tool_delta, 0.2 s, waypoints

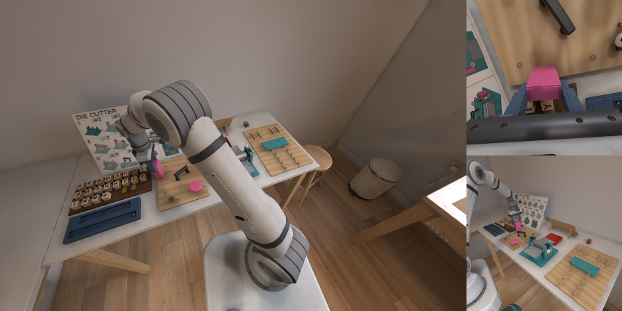R -361 567 439, 0 100 0, 25 0 -97, 47. Base. Camera 657, 0 75 66, 100 0 0

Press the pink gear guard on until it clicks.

R500500490500500502489 B500500500
